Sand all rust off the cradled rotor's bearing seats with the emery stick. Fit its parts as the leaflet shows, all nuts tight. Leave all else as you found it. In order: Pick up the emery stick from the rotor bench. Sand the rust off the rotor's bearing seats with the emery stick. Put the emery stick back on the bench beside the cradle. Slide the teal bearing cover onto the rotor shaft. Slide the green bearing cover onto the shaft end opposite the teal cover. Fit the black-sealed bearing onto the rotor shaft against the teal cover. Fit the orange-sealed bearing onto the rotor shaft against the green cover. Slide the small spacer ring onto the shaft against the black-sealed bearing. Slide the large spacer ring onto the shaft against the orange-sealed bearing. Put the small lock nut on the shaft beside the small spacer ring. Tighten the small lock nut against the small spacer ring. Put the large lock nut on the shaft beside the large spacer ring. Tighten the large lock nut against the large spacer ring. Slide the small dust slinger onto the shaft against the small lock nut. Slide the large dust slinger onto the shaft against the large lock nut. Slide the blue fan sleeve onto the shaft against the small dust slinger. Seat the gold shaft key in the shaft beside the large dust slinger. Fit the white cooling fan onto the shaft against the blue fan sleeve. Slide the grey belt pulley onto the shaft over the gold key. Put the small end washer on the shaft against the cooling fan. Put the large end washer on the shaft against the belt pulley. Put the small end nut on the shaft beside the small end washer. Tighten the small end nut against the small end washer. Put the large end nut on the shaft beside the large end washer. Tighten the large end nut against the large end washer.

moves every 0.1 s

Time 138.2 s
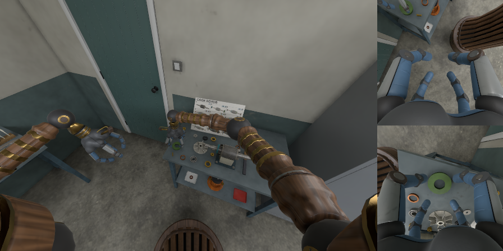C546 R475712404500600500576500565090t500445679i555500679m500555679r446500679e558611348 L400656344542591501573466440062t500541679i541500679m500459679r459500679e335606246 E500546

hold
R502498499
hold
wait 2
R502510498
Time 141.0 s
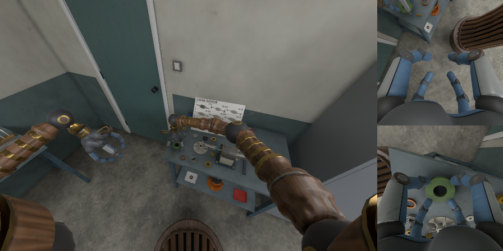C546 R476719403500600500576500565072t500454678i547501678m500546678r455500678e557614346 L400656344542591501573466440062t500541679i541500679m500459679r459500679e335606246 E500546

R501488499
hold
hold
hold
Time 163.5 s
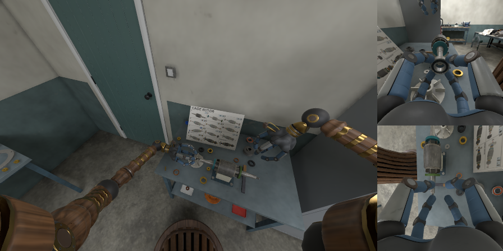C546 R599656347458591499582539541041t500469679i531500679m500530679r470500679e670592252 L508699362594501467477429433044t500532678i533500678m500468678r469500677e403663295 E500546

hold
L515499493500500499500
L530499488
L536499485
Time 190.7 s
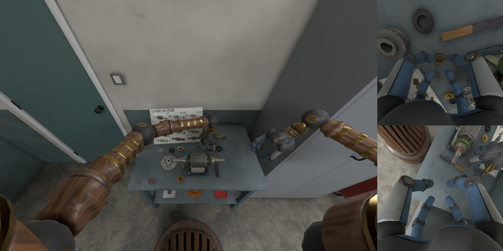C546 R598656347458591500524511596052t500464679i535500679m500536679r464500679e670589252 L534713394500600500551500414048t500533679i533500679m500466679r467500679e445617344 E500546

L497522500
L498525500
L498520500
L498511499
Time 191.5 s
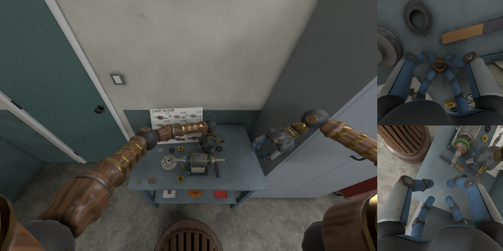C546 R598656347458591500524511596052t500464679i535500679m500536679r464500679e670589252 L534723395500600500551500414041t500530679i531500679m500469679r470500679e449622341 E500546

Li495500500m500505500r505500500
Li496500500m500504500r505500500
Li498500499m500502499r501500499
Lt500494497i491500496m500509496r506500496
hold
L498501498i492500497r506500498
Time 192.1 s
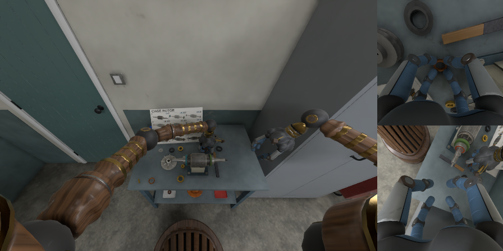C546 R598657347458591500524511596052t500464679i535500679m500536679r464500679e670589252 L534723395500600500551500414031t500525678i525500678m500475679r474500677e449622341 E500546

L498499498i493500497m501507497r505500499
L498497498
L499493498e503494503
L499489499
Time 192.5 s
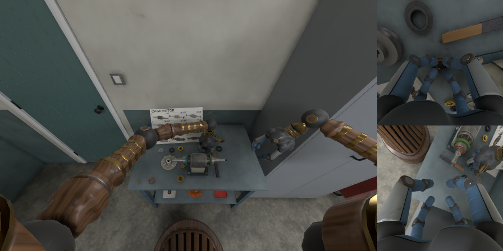C546 R598656347458591500524511596052t500464679i535500679m500536679r464500679e670589252 L534721394500600500551500414021t500521676i520500676m500480676r478500677e448621342 E500546

L499486499i496500499m500504499r503500498
L499484499t500498500i497500499m500504499r504500498
L499489499t500503502i505500503m500495503r497500502
Lt500501501i500500501m500500501r501500501
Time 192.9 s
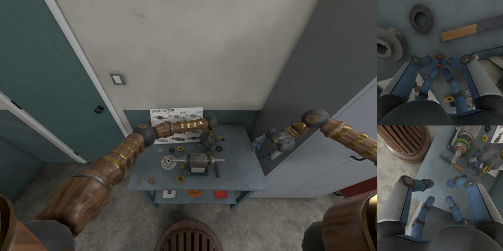C546 R598656347458591500524511596052t500464679i535500679m500536679r464500679e670589252 L534716394500600500551500414021t500522677i520500677m500481677r479500677e446619343 E500546

L499499499t500495497i491500496m500508496r509500496
Lt500501500i501500500m500499500r499500500
L499500499t500503503i506500503m500494503r495500503
L499501499t500504503
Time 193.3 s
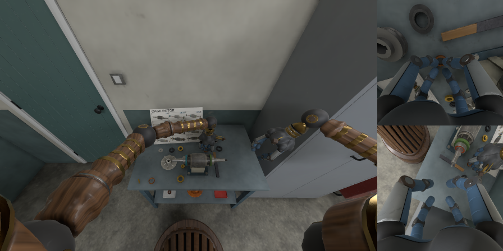C546 R598656347458591500524511596052t500464679i535500679m500536679r464500679e670589252 L534717394500600500551500414023t500523678i520500678m500480678r479500678e446619343 E500546

hold
hold
L499498499t500501500i501500500
L499494499t500506500i506500500m500494500r494500500
L499489499t500510500i510500500m500489500r490500500
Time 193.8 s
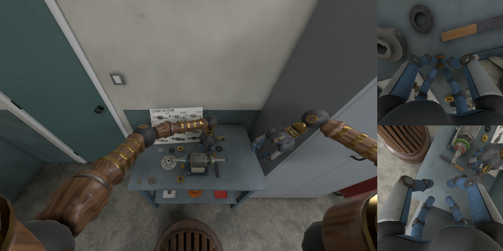C546 R598656347458591500524511596052t500464679i535500679m500536679r464500679e670589252 L534716394500600500551500414028t500524679i524500679m500476679r476500679e446619343 E500546

L499487499t500509500
L499488499i506500500
L499492499
hold
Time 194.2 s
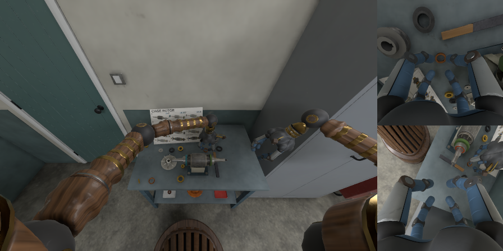C546 R598656347458591500524511596052t500464679i535500679m500536679r464500679e670589252 L534712395500600500551500414047t500533679i533500679m500467679r467500679e445617344 E500546

hold
hold
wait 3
L498509498
L498520497
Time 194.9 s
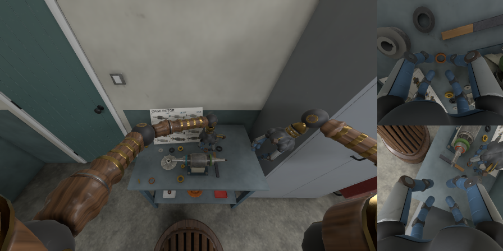C546 R598656347458591500524511596052t500464679i535500679m500536679r464500679e670589252 L534713395500600500551500414047t500533679i533500679m500466679r467500679e445618343 E500546

L498525497
L498522498e510508495
L499515498e508504497
L499508498
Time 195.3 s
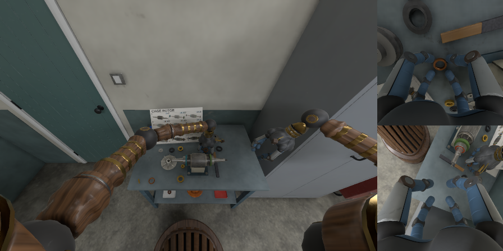C546 R598656347458591500524511596052t500464679i535500679m500536679r464500679e670589252 L533723394500600500551500414047t500533679i533500679m500467679r467500679e448622341 E500546

hold
Lt500495500i495500500m500505500r505500500
Lt500490500i490500500m500510500
Lt500493500i495500500m500505500
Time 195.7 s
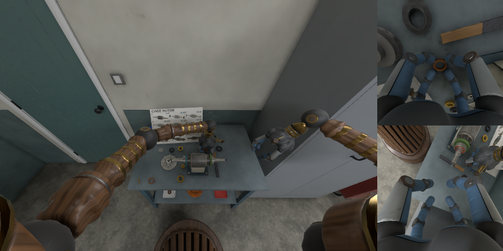C546 R598656347458591500524511596052t500464679i535500679m500536679r464500679e670589252 L533723394500600500551500414038t500529679i529500679m500471679r470500679e448622342 E500546

Lt500496500i495500500m500505500r505500500
Lt500501500i501500500m499500500r505500500
Lt500499500i499500500m500502500r501500500
Lt500494497i492500496m500508496r506500496
hold
L499501498
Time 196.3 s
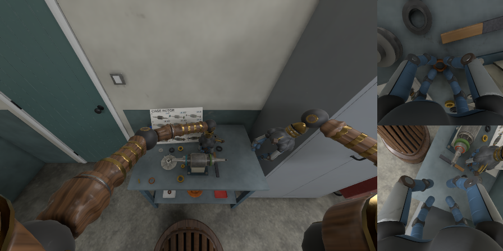C546 R598656347458591500524511596052t500464679i535500679m500536679r464500679e670589252 L533723394500600500551500414031t500525678i526500678m500474678r474500678e448622342 E500546

L499499498m500507497r505500498
L499495498
L499490498
L499487499t500497499i495500498
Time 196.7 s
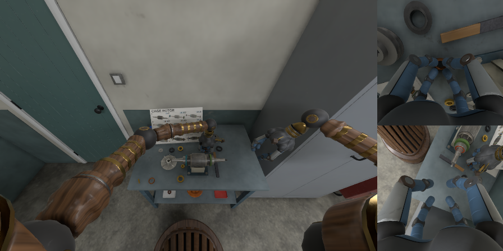C546 R598656347458591500524511596052t500464679i535500679m500536679r464500679e670589252 L533721394500600500551500414022t500521676i520500676m500479676r478500676e447621342 E500546

L499485499t500499500i497500499m500503499r503500499
L499487499t500498500i497500499m500503499r504500499
L498493499t500504502i506500503m500494503r496500503
Lt500497499i496500499m500504499r504500499
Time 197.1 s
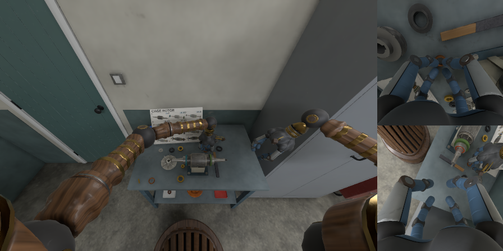C546 R598656347458591500524511596052t500464679i535500679m500536679r464500679e670589252 L533717394500600500551500414019t500520677i518500675m500481676r480500676e446620343 E500546

L499499499t500503502i505500503m500496503r496500503
Lt500498499i498500499m500502499r503500498
Lt500494497i492500496m500508496r510500495
Lt500502501i503500502m500497502r497500502
hold
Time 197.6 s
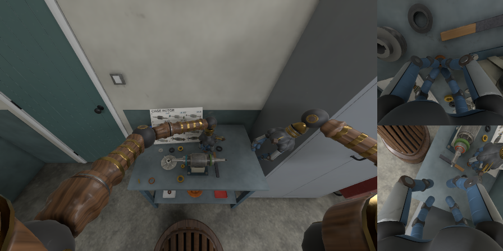C546 R598656347458591500524511596052t500464679i535500679m500536679r464500679e670589252 L533717394500600500551500414013t500517676i515500675m500484675r485500675e446620343 E500546

L499496499t500512503i514500504m500486504r486500504
L499492499t500512501i513500501m500487501r487500501
L499488499
L499487498
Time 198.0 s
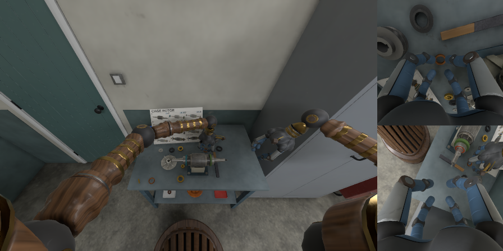C546 R598656347458591500524511596052t500464679i535500679m500536679r464500679e670589252 L533715394500600500551500414040t500530679i529500678m500471678r471500678e445619343 E500546

L499490498
hold
hold
hold
L499499499
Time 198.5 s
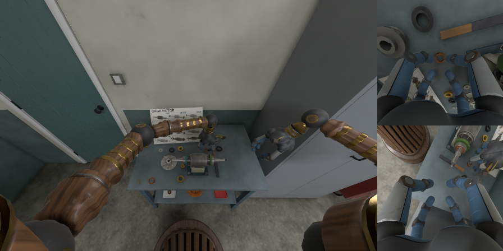C546 R598656347458591500524511596052t500464679i535500679m500536679r464500679e670589252 L533712394500600500551500414046t500533679i533500678m500467679r467500679e444618343 E500546

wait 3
L499510499
L498520499
L498525498
L498522499e510507496
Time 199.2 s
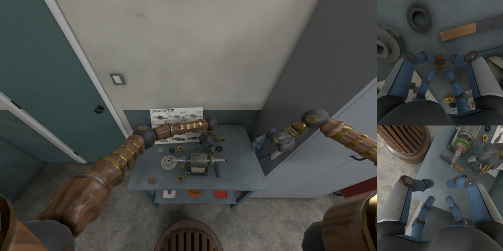C546 R598656347458591500524511596052t500464679i535500679m500536679r464500679e670589252 L533719394500600500551500414046t500533679i533500678m500467679r467500679e446621342 E500546

L498515499
L499506499
L499502498
Lt500498500i498500500m500502500r502500500
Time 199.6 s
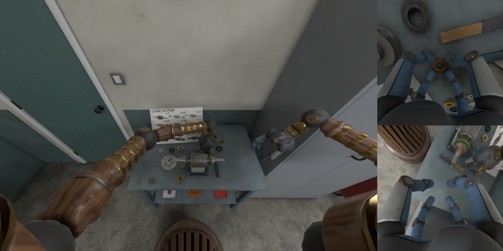C546 R598656347458591500524511596052t500464679i535500679m500536679r464500679e670589252 L533723394500600500551500414046t500533678i533500678m500467678r467500678e447622341 E500546

Lt500493500i493500500m500508500r508500500
Lt500497499i496500498m500505498r505500498
Lt500489495i484500492m500517492r517500492
Lt500482490i473500485m500526485r526500485
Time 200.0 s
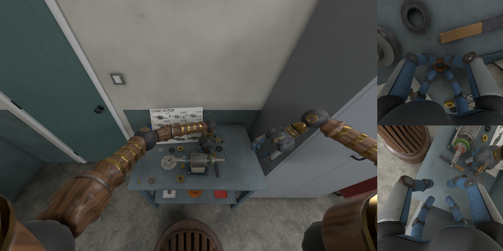C546 R598656347458591500524511596052t500464679i535500679m500536679r464500679e670589252 L533723394500600500551500414032t500527677i526500676m500475676r475500676e447622341 E500546

L499500499t500482491m500524487r524500487
Lt500488495i485501494m500514494r516500493
L499500498i484500492m500513493r516499492
L499498498t500492496i483500491m500515492r517499491
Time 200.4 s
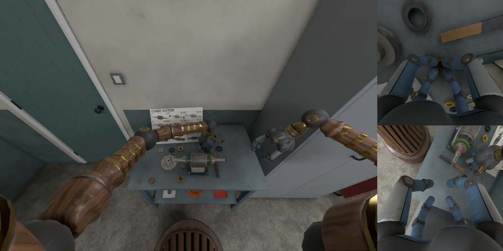C546 R598656347458591500524511596052t500464679i535500679m500536679r464500679e670589252 L533722394500600500551500414020t500520675i522500676m500480675r479500676e447622341 E500546

L499494499i482500490m500516491r518500490
L499489499t500491494i481500489m500517490r519500489
L499485499t500490494i480499488m499517489r520499488
L499485498t500489493i479499487m499518488r521499487
